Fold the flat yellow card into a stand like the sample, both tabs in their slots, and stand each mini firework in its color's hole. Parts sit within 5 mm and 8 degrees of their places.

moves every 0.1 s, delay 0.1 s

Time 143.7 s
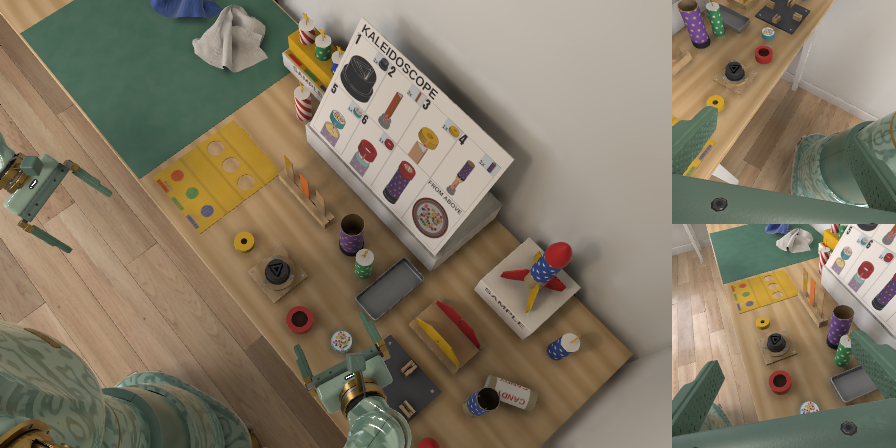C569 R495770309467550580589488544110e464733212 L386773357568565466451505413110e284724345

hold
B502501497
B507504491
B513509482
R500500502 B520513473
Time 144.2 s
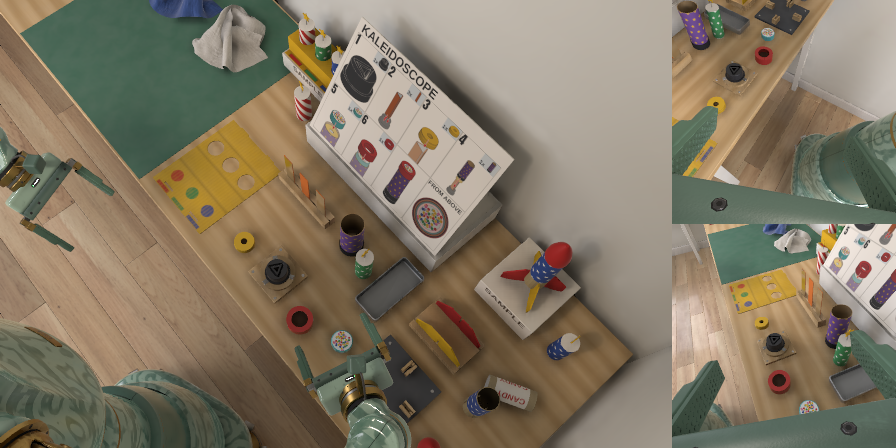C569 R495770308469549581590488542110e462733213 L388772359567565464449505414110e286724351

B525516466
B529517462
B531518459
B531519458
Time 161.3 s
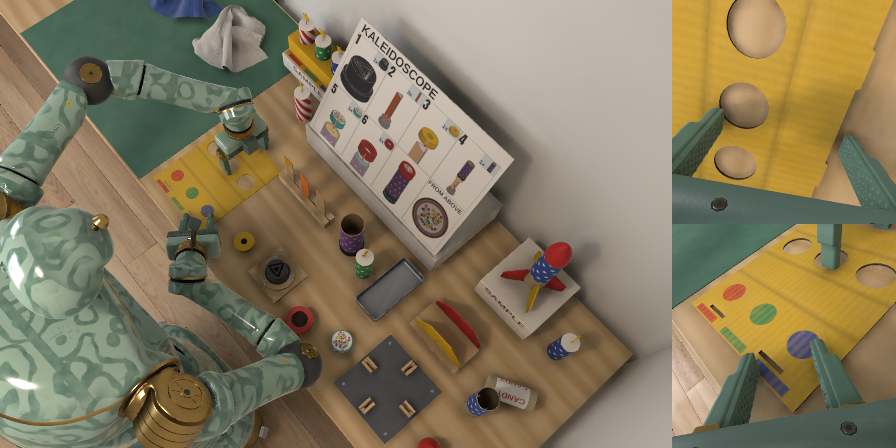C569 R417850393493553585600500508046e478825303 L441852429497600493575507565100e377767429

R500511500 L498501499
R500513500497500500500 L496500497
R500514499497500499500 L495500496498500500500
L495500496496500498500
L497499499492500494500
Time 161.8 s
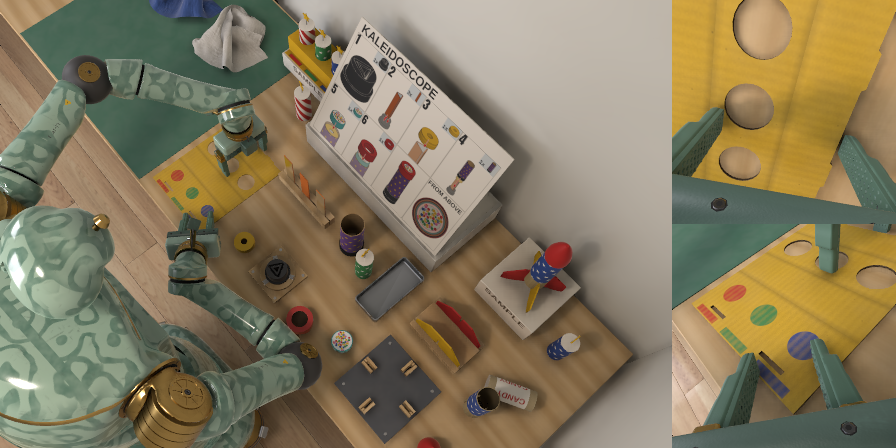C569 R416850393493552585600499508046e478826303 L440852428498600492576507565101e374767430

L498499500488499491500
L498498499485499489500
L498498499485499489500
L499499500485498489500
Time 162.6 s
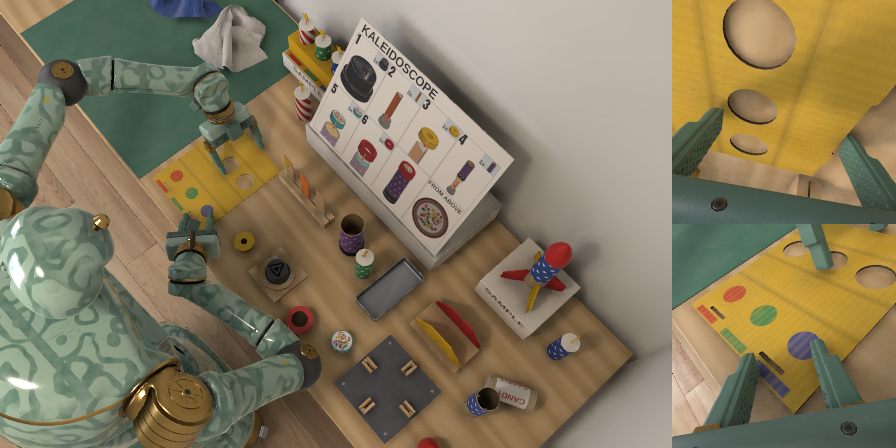C569 R416850393493551586600500508046e478826303 L439851428528586458576508565101e357779434

L498490499490499500500
L499487498490499503500
L499486498489500506500
L498485498488500508500
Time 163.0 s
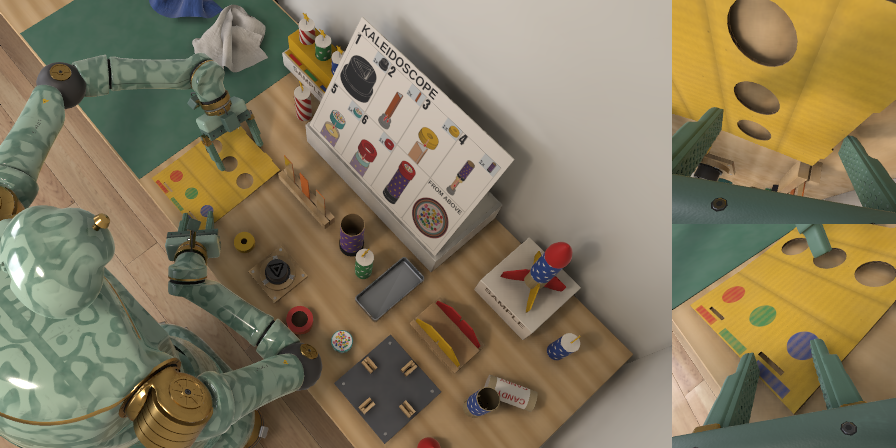C569 R417850393493551586600500508046e478826303 L439847429529580448575515565101e358779434

L497484497487499510500
L496482495487499509500
L495482494487499507500
L493484492489499504500
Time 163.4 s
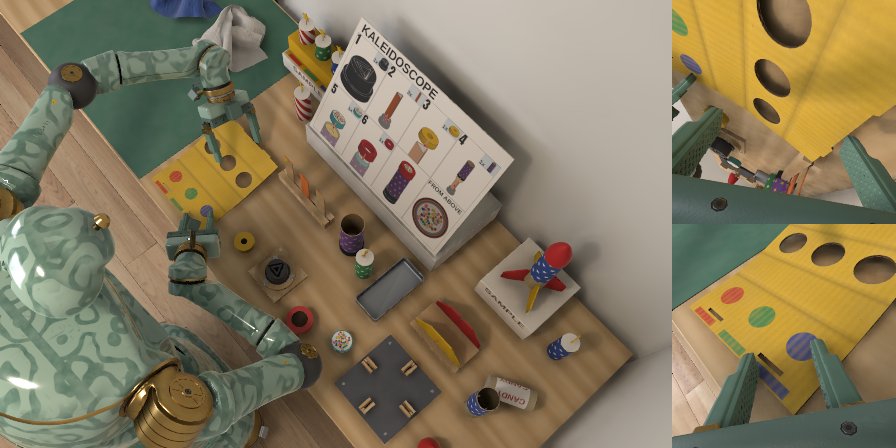C569 R417850393493551586600500508046e478826303 L438839429521573435571534562102e365777433

L491485490491499502500
L489486488494500500500
L487487486497500498500
L486488485498500497500
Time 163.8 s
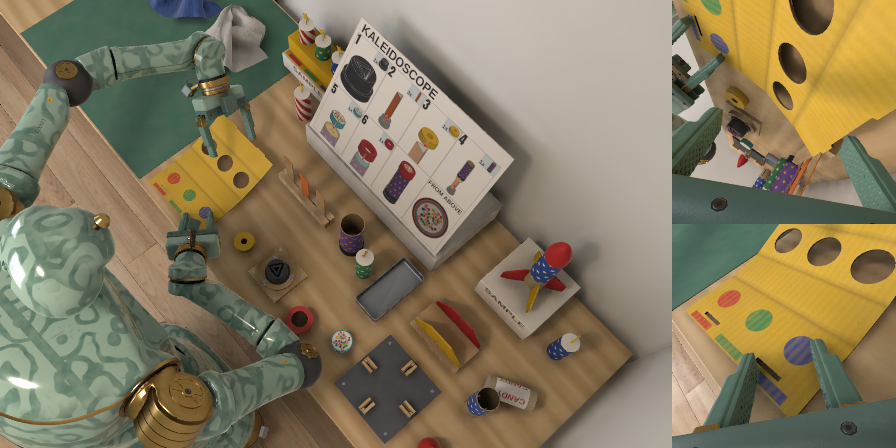C569 R416850393493551585600500508046e478826303 L436833427523568430569539561102e361776434

L484488484499500495494
L486486491501500493500
L485488495501499492491
L485490497501499490500
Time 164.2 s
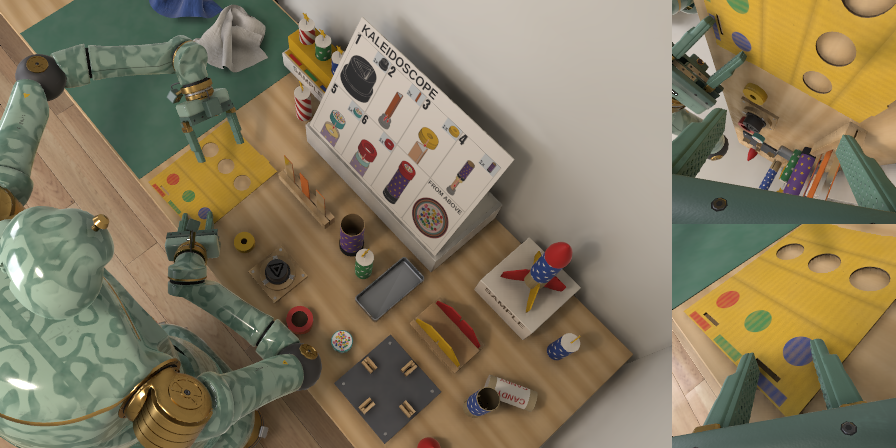C569 R416850393493551585600500508046e478826303 L429828421530566431572532562087e344774436

L483492499501499489487
L483493502501499489500
L483495504500499488485
L484497505499499488500
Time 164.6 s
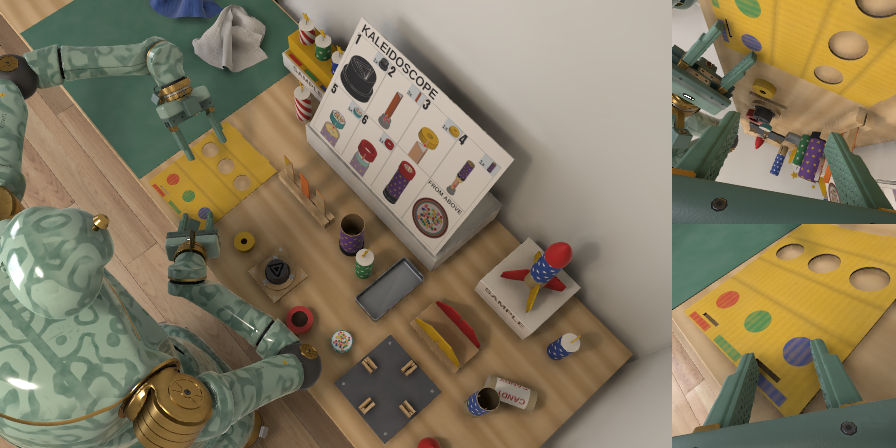C569 R416850393493551585600500508046e478826303 L422824421542562433575519564061e330775435

L485498505499499488496
L489498505499499491500
L493500503499500494500
L498500502
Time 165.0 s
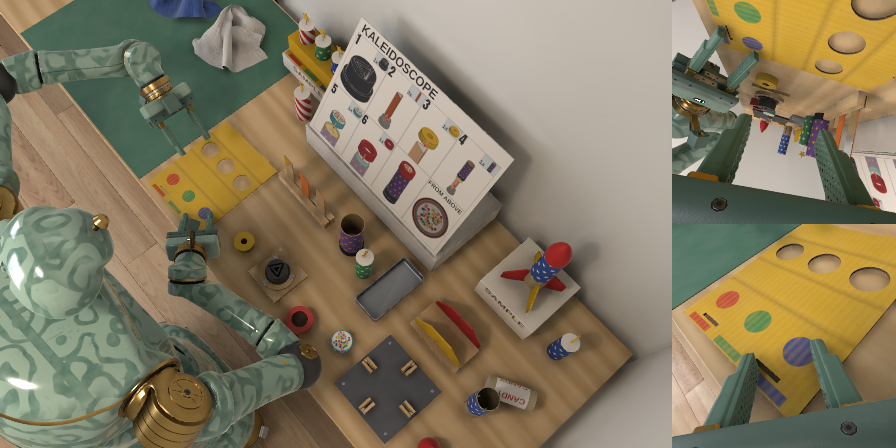C569 R416850393493551585600500508046e478826303 L417823423552554434576508565055e322777433

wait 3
L500501501
hold
L500502501
hold
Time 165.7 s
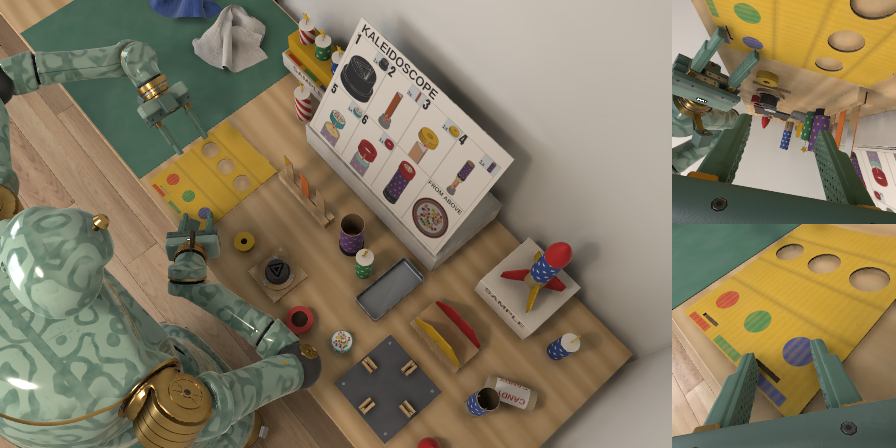C569 R416850393493551585600500508046e478826303 L416823423552553433576507565055e322777432

hold
hold
R501511499 L503502502502500502507
R501508499 L506505503504500504515
R500503499496500500500 L511509503507500507500
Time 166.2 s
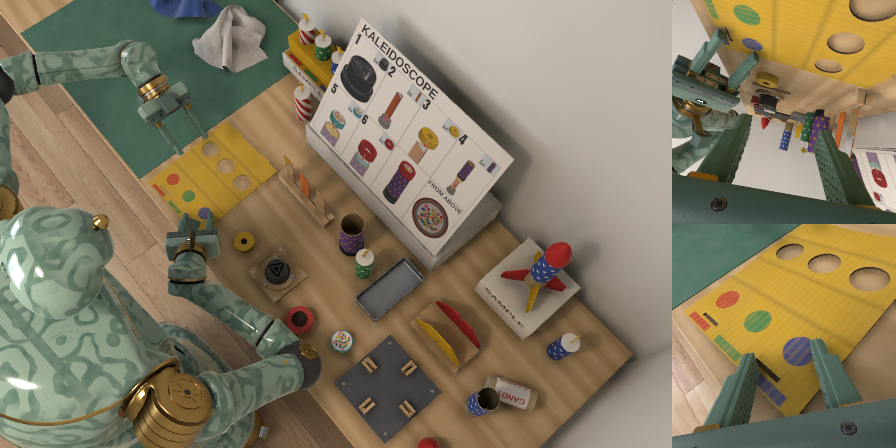C569 R416850393493552585600500508046e478826303 L416824423552554434576507565057e323777433

R499499498 L515513503510500510507
R498497497498498501500 L517514504513500512500e526488506
R497498496499496502500 L518514505514500512508
R498503496 L518514505515500512500
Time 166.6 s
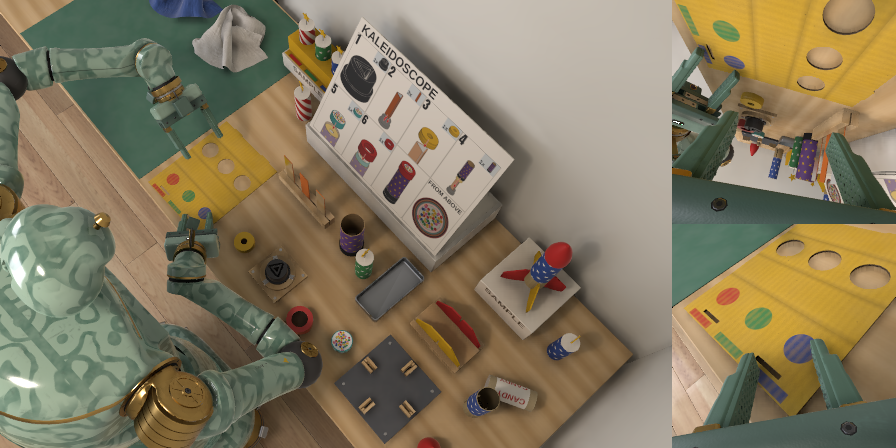C569 R416850392492554584600500509046e478825304 L422829425543569442575508566077e331774435

R499506498499498500500 L518515505515500513507
R499507499 L517514505514500513500
R500509499 L517514505514500513508
L518515505514500513500
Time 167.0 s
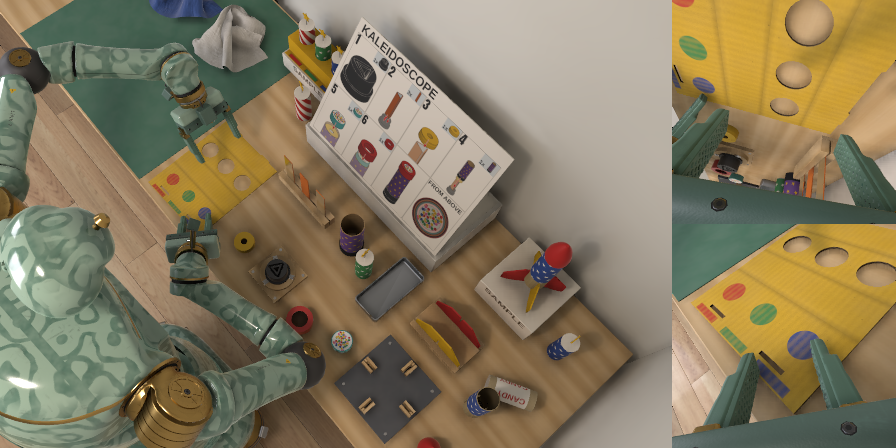C569 R415850392489554584599500513046e480825303 L430835427527588460574508567101e348769436

L518514505514501513500
L515515505514501512500
L511517504514500512500
L507519502512500510500
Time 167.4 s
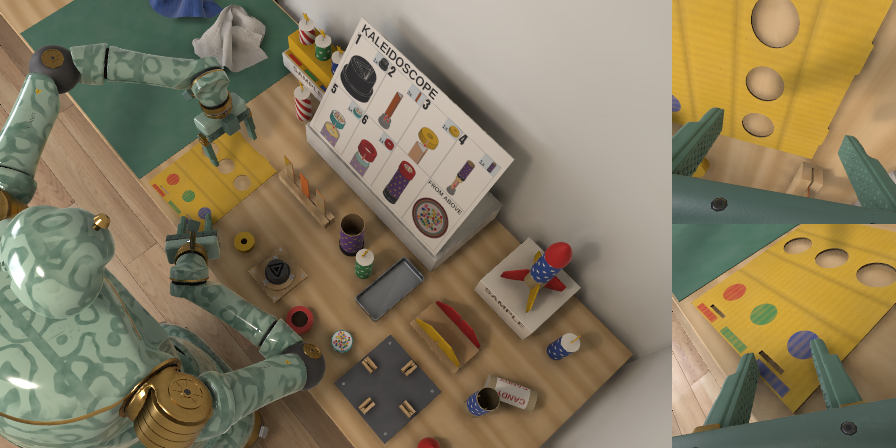C569 R415850391489553584599500513046e480825303 L436841429511596476573509568100e361766434

L504519501510501509500
L501518500507501506500
L500514499505501504500
L499511500
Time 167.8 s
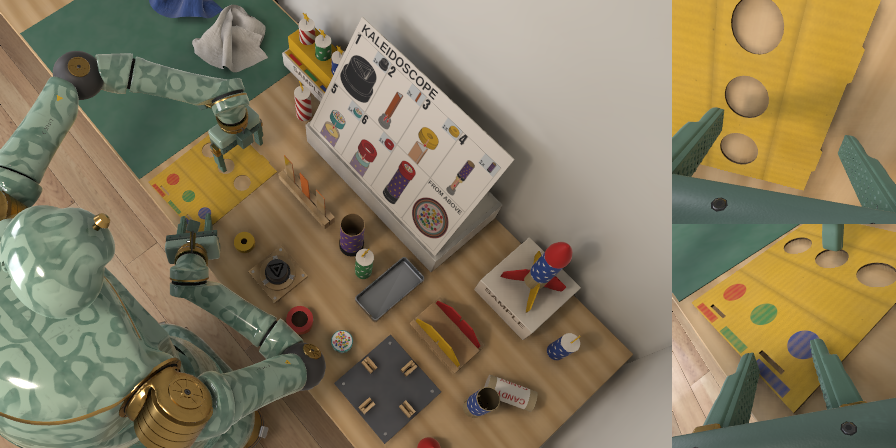C569 R415850391489553584599500513046e480825303 L438848429498599490572508569100e372766431

L499509501
L500507500
L500504500
hold
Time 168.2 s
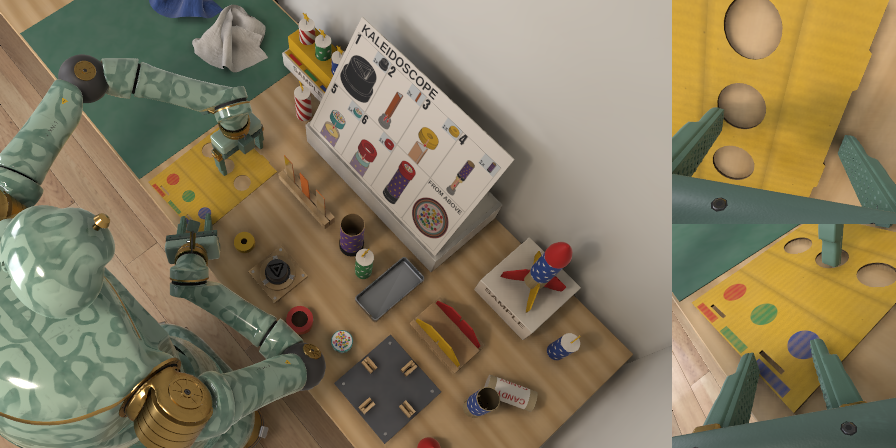C569 R415850391489553584599500513046e480825303 L438852429497600492572508568100e374768430

hold
R501512500 L498501497
R501514500498500500500 L496501495499500500500
R500515499 L495501494498500499500
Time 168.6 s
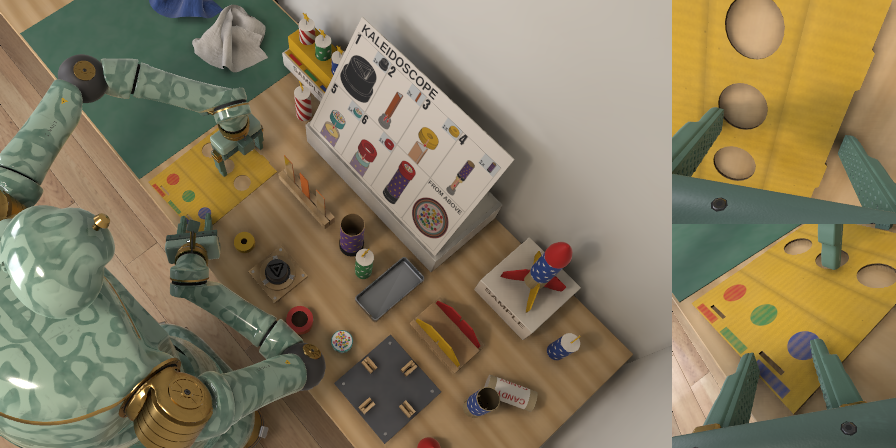C569 R415850392489552585599500513046e480825303 L438852428497600493572507569101e373768431

R500515498496501500500 L496501496496500497500
L498501498492499494500
L498500499488499491500
L498500500486499489500
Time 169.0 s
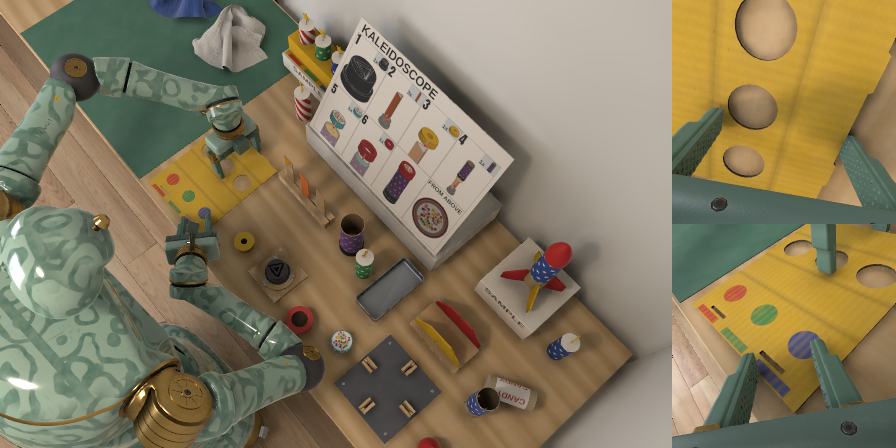C569 R415850391490551585599500512046e479825302 L437852427504599486572507569101e369769432

L498499500486498488500
L498499500485498488500
L498499500485498489500
L498499500486499489500
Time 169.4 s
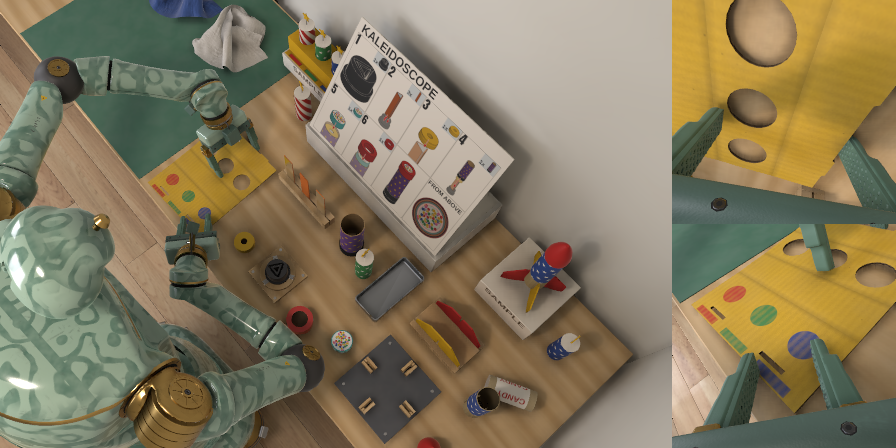C569 R415850391490551585599500512046e479825302 L436851427524590464573507568101e356777435

L498498500487498490500
L498495500489498494500
L499492500492499497500
L499490500494500500500
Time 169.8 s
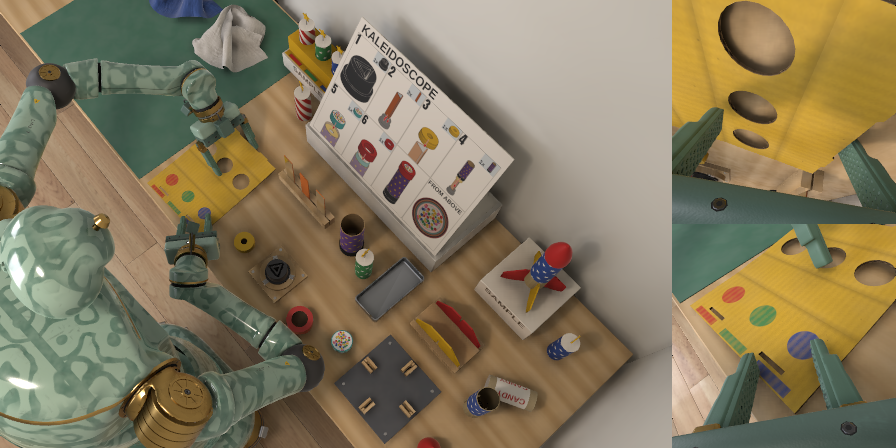C569 R415850391490551585599500512046e479825302 L436850427534582453572510569101e351781435

L499491500496500501500
L499494501497500501500
L500497501
hold
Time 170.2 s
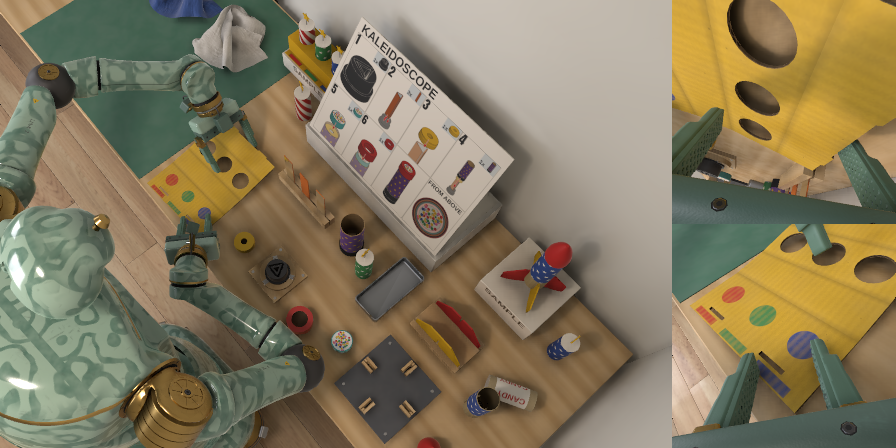C569 R415850391490551585599500512046e479825302 L436847427534579449572513568101e352781435

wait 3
L500499501
hold
L500499500
hold
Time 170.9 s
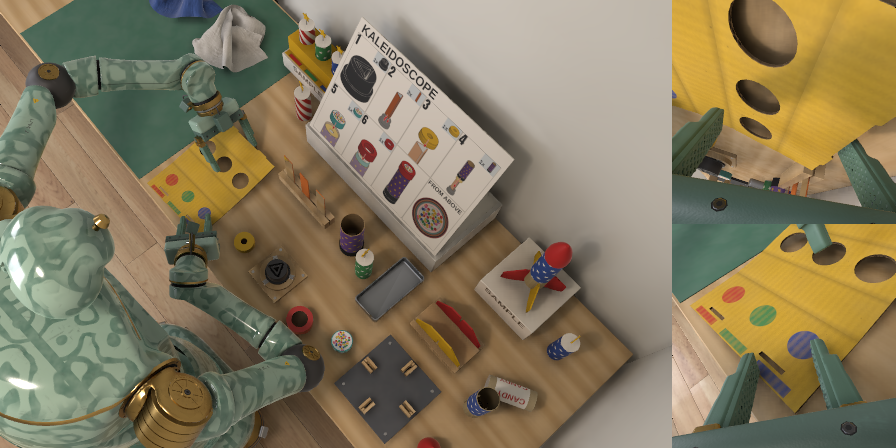C569 R415850391490551585599500512046e479825302 L436846427534579449572514568101e352781435

hold
L498494501496499501500
L496487500493498502500
L495484500492498502500
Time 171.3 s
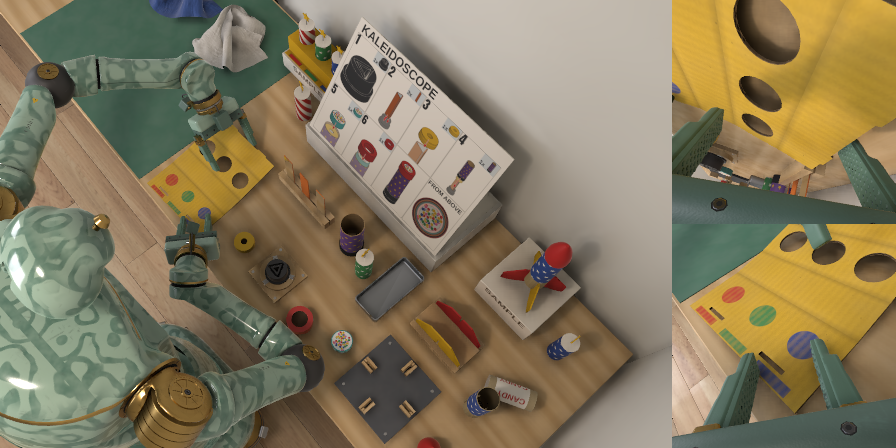C569 R415850391490551585599500512046e479825302 L435844427533577446571518568101e351780435

L496484498492498502500
L496486498492499503500
L497488498493499503500
L498492498496500502500
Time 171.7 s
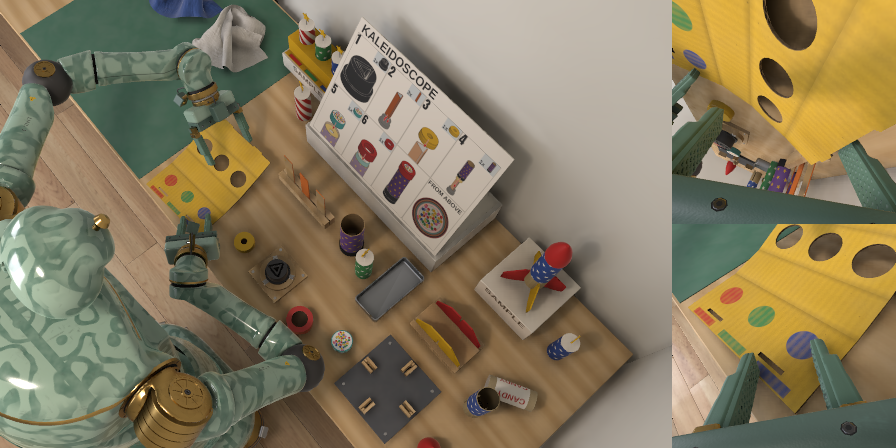C569 R415850391490551585599500512046e479825302 L434838427532572439569526568101e351779435

L498496499498500501500
L499498499
L500500499499500501500
hold
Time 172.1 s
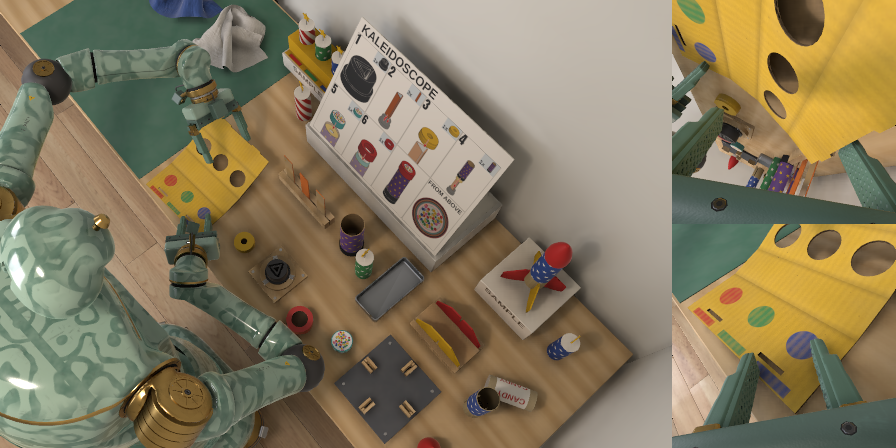C569 R415850391490551585599500512046e479825302 L434836426532571437568529568101e351778435

hold
L496494497498499500500
L493487495497498499500
L490485494497498499500
L489486493497499499500
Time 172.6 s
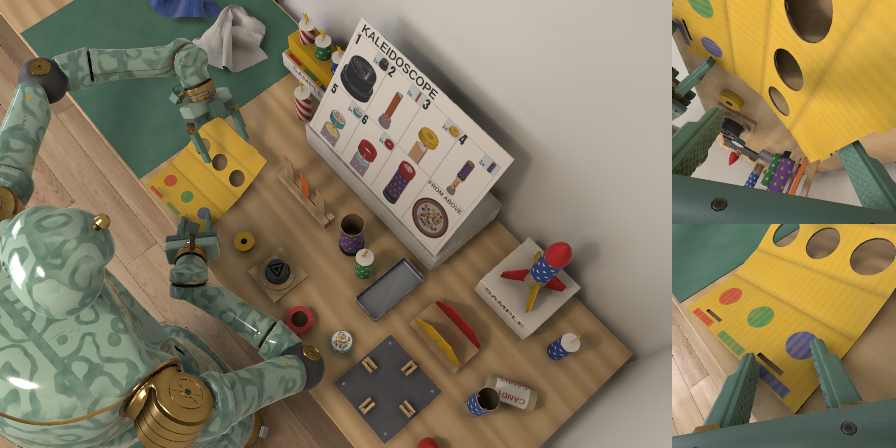C569 R415850391490551585599500512046e479825302 L432833426534570437567529568101e348777436

L489488491497500499500
L489489490498500498500
L488491489499500497500e481494500
L487491490500499495493
